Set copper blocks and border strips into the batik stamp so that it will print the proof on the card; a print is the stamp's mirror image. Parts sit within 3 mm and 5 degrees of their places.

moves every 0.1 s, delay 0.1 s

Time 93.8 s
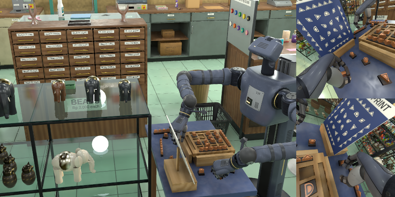C524 R544742646501600499437500422026t515526624i523567626m506567626r490540566l479539560e556690746 L588751585506595529597500478013t515472624i516432625m506455563r490458556l478458551e686697568

L506500504481500504500
L505501505482500504500
L504501505482500504500
L505502505482500504500
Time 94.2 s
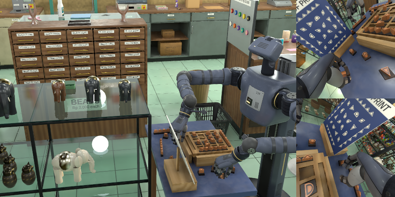C524 R544742646500600499437500422026t515526624i523567626m506567626r490540566l479539560e556690746 L590751586500600502597500478013t515471624i516432625m506455563r490458556l478458551e691695568

L505502504481500504500
L505502504481500504500t503481494r500499500
L504503504482500504500
L504503504482500504500
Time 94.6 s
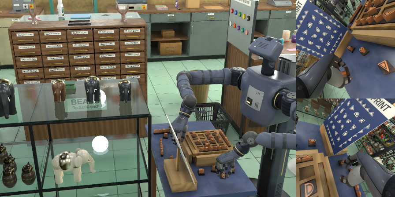C524 R544742646500600499437500422026t515526624i523567626m506567626r490540566l479539560e556690746 L591752587494597475597500478013t516472624i516432625m506455563r490457556l478458551e693695568

L504503504481500504500
L505504504481500504500
L505504504481500504500
L504504504481500504500
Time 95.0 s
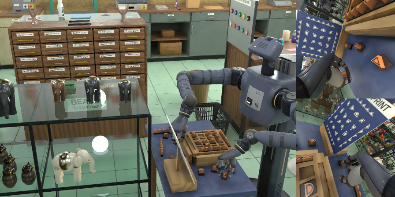C524 R544742646500600499437500422026t515526624i523567626m506567626r490540566l479539560e556690746 L593753588488585449597500478013t516472624i516432625m506455563r490457556l478458551e692697569

L504505504481500504500e489506500
L505506504482500504500
L504505504482500504500
L504507503483500504500
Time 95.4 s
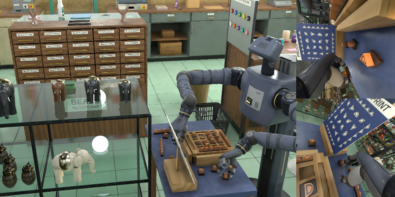C524 R544742646500600499437500422026t515526624i523567626m506567626r490540566l479539560e556690746 L595755589484567428598500478013t516472624i516432625m506455563r490457556l478458551e687701569

L503507502487500503500
L502506501492500502500
L500503501
L500502500
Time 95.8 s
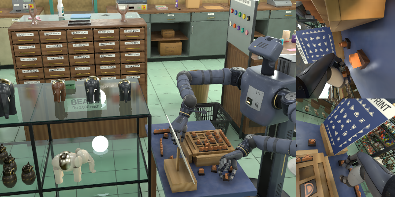C524 R544742646500600499437500422026t515526624i523567626m506567626r490540566l479539560e556690746 L596757589481557420597501478013t516472624i516432625m506455563r490457556l478458551e685705569

hold
hold
L501502500
L500504500
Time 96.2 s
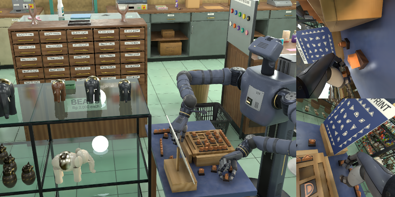C524 R544742646500600499437500422026t515526624i523567626m506567626r490540566l479539560e556690746 L596758589481557420597501478013t516472624i516432625m506455563r490457556l478458551e685705569

L500505500
L500505500
L500505501
L500505501
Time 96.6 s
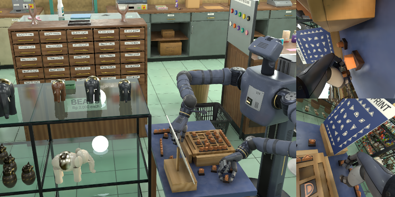C524 R544742646500600499437500422026t515526624i523567626m506567626r490540566l479539560e556690746 L596760589481557420597501478013t516472624i516432625m506455563r490457556l478458551e684706570

L500504500
hold
L500501500
hold
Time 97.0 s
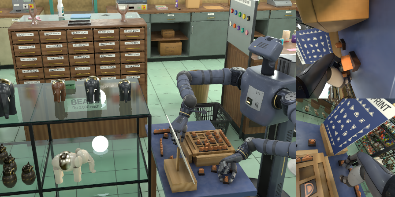C524 R544742646500600499437500422026t515526624i523567626m506567626r490540566l479539560e556690746 L596761589481557420597501478013t516472624i516432625m506455563r490457556l478458551e684706570

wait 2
Lt500490498i501510498
Lt501500500i500501500
Lt500502500i500499500
Lt500502500i500497500
Lt500503500i500496500
Lt500510500i500492500m500501503r500501502l500501501
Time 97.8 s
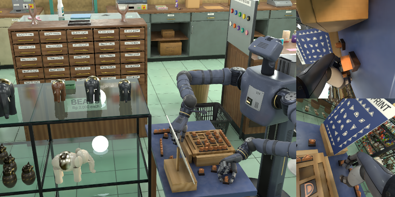C524 R544742646500600499437500422026t515526624i523567626m506567626r490540566l479539560e556690746 L596761589481557420597501478017t516474624i516430625m506455563r490457556l478458551e684706570

Lt500511500i500492500m500500506r500502504l500500503
Lt499509500m500500506r500501503l500501503
Lt499504500m500500506r500501506l501503504
Lm500500505l501502505
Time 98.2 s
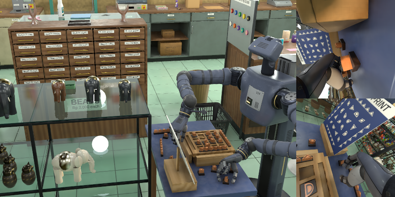C524 R544742646500600499437500422026t515526624i523567626m506567626r490540566l479539560e556690746 L596761589481557420597501478031t516485625i516421625m506456569r490459560l478459554e684706570

Lm500501504r500501505
Lm500500503r500500502
Lr500500502l500500502
Ll500500501
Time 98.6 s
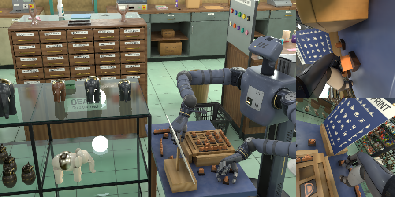C524 R544742646500600499437500422026t515526624i523567626m506567626r490540566l479539560e556690746 L596761589481557420597501478032t515486625i516421625m506456574r490459566l479461559e684706570

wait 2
L500498500
L500494500
L500487500
L501480500
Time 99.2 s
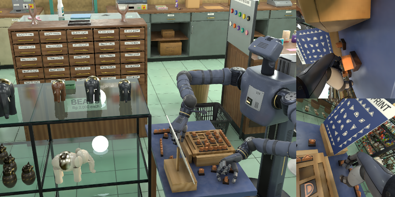C524 R544742646500600499437500422026t515526624i523567626m506567626r490540566l479539560e556690746 L596759589481557420597501478032t515486625i516421625m506456574r490459566l479461559e685705570

L501474500
L500469500
L500469501
L500473500
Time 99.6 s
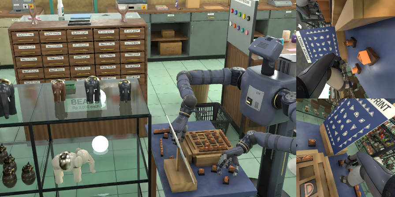C524 R544742646500600499437500422026t515526624i523567626m506567626r490540566l479539560e556690746 L596748589481557420597501478032t515486625i516421625m506456574r490459566l479461559e687701569

L500481500
L500491500e498494500
hold
hold
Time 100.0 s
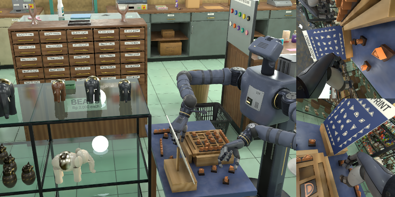C524 R544742646500600499437500422026t515526624i523567626m506567626r490540566l479539560e556690746 L596741589481557420597501478032t515486625i516421625m506456574r490459566l479461559e687698568

hold
Lt500501500i500498501m500500501
Lt500506501i501492502m499499512
Lt500515501i504486501m499489532
Lt500522499i506479498m499459546
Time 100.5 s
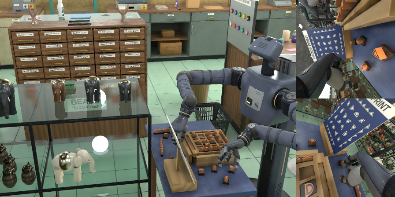C524 R544742646500600499437500422026t515526624i523567626m506567626r490540566l479539560e556690746 L596741589481557420597501478039t515490625i516415627m506456582r490459566l479461559e687698568

Lt500520497i503483497m500446537
Li505488498m501452518
Li503495499m501473502
Lt500502500m501488499
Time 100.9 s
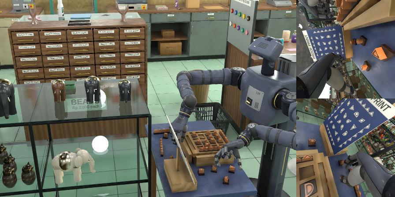C524 R544742646500600499437500422026t515526624i523567626m506567626r490540566l479539560e556690746 L596741589481557420597500478096t515511623i522395624m506401626r490459566l479461559e687698568

hold
hold
hold
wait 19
R502498506500499500500 L500502500503500499500t500492501i500506501m500504500
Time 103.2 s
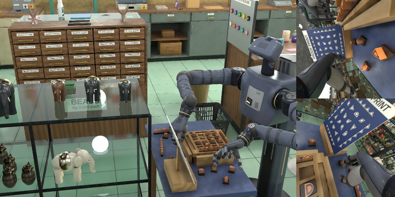C524 R544742646500600499437500422026t515526624i523567626m506567626r490540566l479539560e556690746 L596741589481557420597500478096t515512623i523394624m506393625r490459566l479461559e687698568

R505497515500498500500 L500503499507500498500t500484501i500516501m500512500
R509494527500496500500 L500503499512500497500t500484501i500515501m500512500
R512491537500493500500 L499504499516500497500t500487500i500512500m500512500
R514490542500490500500 L499505498518499496500t500487500i500512500m500512500
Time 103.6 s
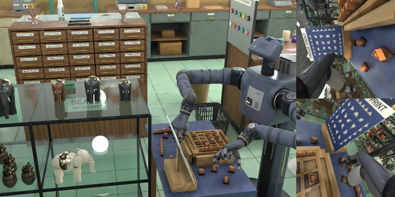C524 R546740654500600499441500419026t515526624i523567626m506567626r490540566l479539560e556690758 L596743589484568428597500478075t515497624i523410625m506405625r490459566l479461559e690697568

R515490544500489500500 L500505497519500496500t500486500i500512500m500512500
R515490544501488500500e509493548 L500504497519500496500t500486500i500512500m500512500e510496502
R515490544501487500500e513492547 L500503497519500496500t500490500i500512500m500512500e510494501
R515490544501487499500 L499504497520500496500t500491500i500512500m500512500
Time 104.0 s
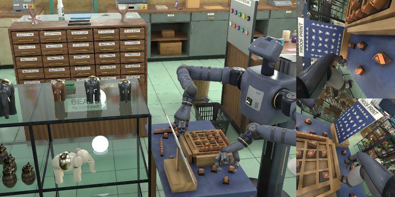C524 R553736673499600500455499411026t515526624i523567626m506567626r490540566l479539560e560687778 L596746589489586450598500478044t515481624i523424626m506420625r490459566l479461559e695694569

R515490545501487499500 L499505497520499496500t500493500i500505500m500512500
R515489545500487500500 L499505497519499496500t500498500i500504500m500505500
R515490544500488500500 L500505497519500496500t500497500m500505500
R514491542500490499500 L500506497519500496500t500498499i500504499m500501499
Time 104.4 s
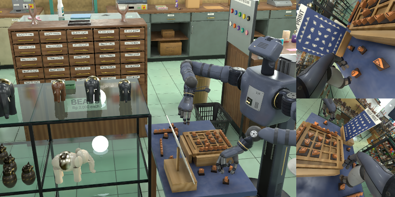C524 R559731692499600499473499404026t515526624i523567626m506567626r490540566l479539560e570687798 L595748588495597476598500479027t515474624i523433626m506432625r490459566l479461559e697693569

R512491538501492499500 L499507497517500497500t500498500i500501500m500502500
R509493528501495499500 L499507498512500498500t500497500i500502500m500502500
R506496517 L500507499508500499500t500500501i500499500m500501500
R503498507500499500500
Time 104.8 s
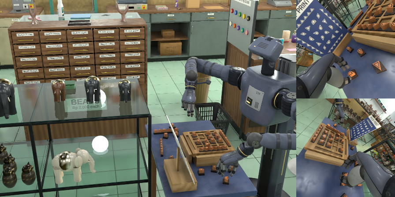C524 R564728706500600500482500402026t515526624i523567626m506567626r490540566l479539560e579687810 L595751588499600498598500479021t515471624i523435625m506434625r490459566l479461559e697694569

R500500502500499500500 Lt500501500
L500500500
hold
L500502500t500495500i500503500m500503500
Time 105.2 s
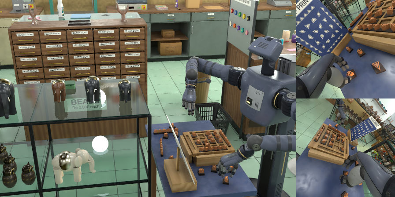C524 R565728707500600500483500401026t515526624i523567626m506567626r490540566l479539560e579687810 L595752588499600500598501479023t515472624i523434625m506434625r490459566l479461559e697694569

L500509500500500499500i500504500m500504500
L500515500t500495500
L500513500t500495500i500504500m500504500
L500507499t500495500i500504500m500504500
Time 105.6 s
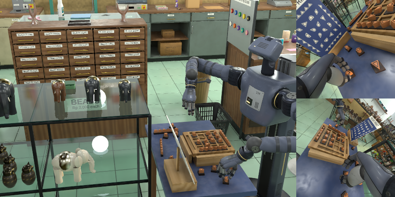C524 R565728707500600500483500401026t515526624i523567626m506567626r490540566l479539560e579687810 L595756588500600500598500479014t515467625i523438625m506438625r490459566l479461559e696695569

Lt500495500i500504500m500504500
Lt500499499i500499500m501500500
Lt500494498i500501499m500502499r500500499
Lt501490496i499504498m500504498r500500497l501500498
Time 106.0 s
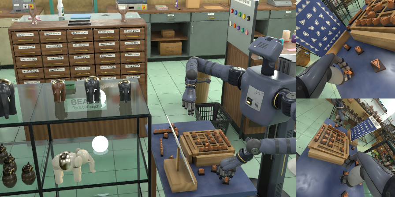C524 R565728707500600500483500401026t515526624i523567626m506567626r490540566l479539560e579687810 L595757588500600500598500479010t515465625i524440625m507440625r490459566l479461559e696696569

Lt501488496i499506498m499505497
L500498500r500500497l501500497
L500491501r500500497
L500481501500502500500l501500497
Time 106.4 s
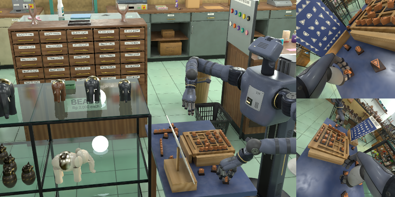C524 R565728707500600500483500401026t515526624i523567626m506567626r490540566l479539560e579687810 L595756588500600500598500479008t516463624i524440625m506440624r490459562l479461556e696695569

L500468503500506500500r500500497
L499458506500510500500
L496456515500513500500t500490497m500505499r500500497l500500498e493490498
L494462525501514500500e486491498
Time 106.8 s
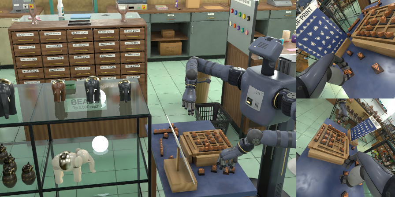C524 R565728707500600500483500401026t515526624i523567626m506567626r490540566l479539560e579687810 L595740591500600500594500466008t515463624i524440625m506440625r491460559l480461554e695692569

L491476535501516500500e479495498
L490489541500517500500t501490497m500505498r499499498l500499499e475497498
L489497543500517500500
L489499542500517500500
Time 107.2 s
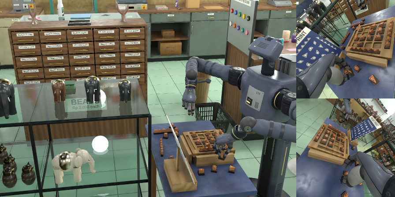C524 R565728707500600500483500401026t515526624i523567626m506567626r490540566l479539560e579687810 L591733608500600500583500444008t515464624i524440625m506440625r490459557l479460552e685690568

L490500542501517500500r500499499l500499499
L491500541501517501500
L490500540500517501500
L490500541500517500500r500498499l500499499
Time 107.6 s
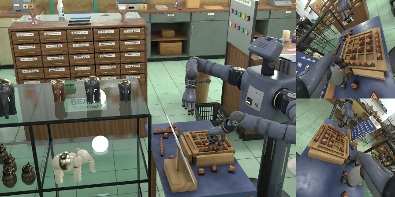C524 R565728707500600500483500401026t515526624i523567626m506567626r490540566l479539560e579687810 L586733626499600500566501425008t515464624i524440625m506440625r490458556l478459551e671692569

L490500542501517500500e465500508
L490500542501517500500
L490499542501517501500
L490499544501517501500
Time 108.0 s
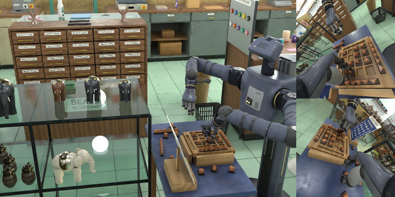C524 R565728707500600500483500401026t515526624i523567626m506567626r490540566l479539560e579687810 L582733644499600502544502410008t515464624i524440625m506440625r490457556l478458550e654692574

L489500545500516500500
L488501547500515500500e458499524
L489505546501513500500
L490509541501511501500
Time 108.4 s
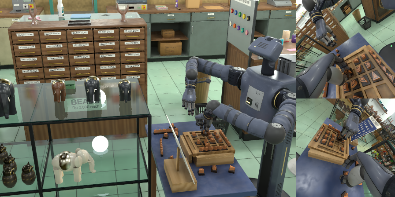C524 R564728707500600500483500401026t515526624i523567626m506567626r490540566l479539560e579687810 L577734664500600502523502403008t515464624i524440625m506440625r490457556l478458550e637693585

L494513526500507501500
L498514510500503500500
L500509502
hold
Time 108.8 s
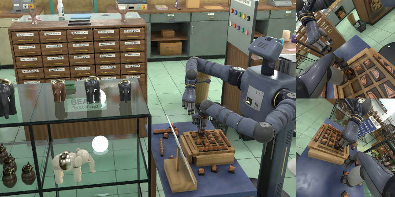C524 R565728707500600500483500401026t515526624i523567626m506567626r490540566l479539560e579687810 L576739671500600502516502401008t515464624i524440625m506440625r490457556l478458550e631697589

L500500500500500501500
hold
hold
L501501498500500501500
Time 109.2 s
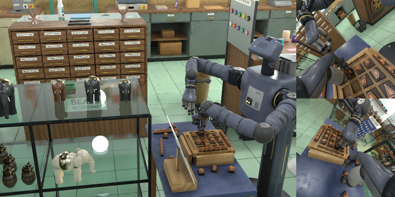C524 R565728707500600500483500401026t515526624i523567626m506567626r490540566l479539560e579687810 L576739671499600502516502401008t515464624i524440625m506440625r490457556l478458550e631697589

L501503497500500502500
L500506498500500502500
L500508500
L500507501
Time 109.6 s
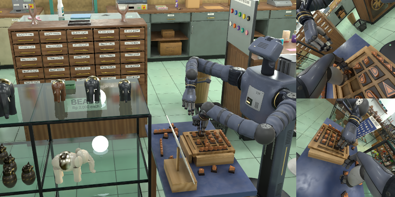C524 R565728707500600500483500401026t515526624i523567626m506567626r490540566l479539560e579687810 L576741671497600502516503401008t515464624i524441625m506441625r490457556l478458550e632698588

L500506500
L500506500
hold
L499501500
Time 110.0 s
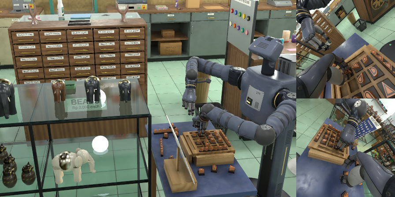C524 R564728707500600500483500401026t515526624i523567626m506567626r490540566l479539560e579687810 L576743671497600502516503401008t515464624i524441625m506441625r490457556l478458550e633699588

hold
Lt501493498i499503499m500504498
L500499500t500498499i500501499m500501499
Lt500501500i500499500m500499500
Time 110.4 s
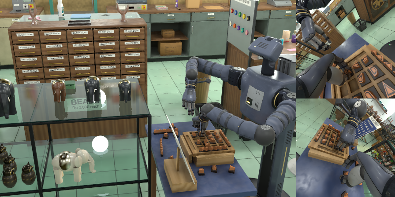C524 R565728707500600500483500401026t515526624i523567626m506567626r490540566l479539560e579687810 L576743671497600502516503401009t515464624i524440625m506440625r490457556l478458550e632699588

L500498500t500502500i500498500m500498500
R500500499 L500497500t500503500i500497500m500497500
R497501493500501500500 L500491500t500504500i500496500m500496500
R493504484500503500500 L500485496t500505500r500502504l500502504e501490498
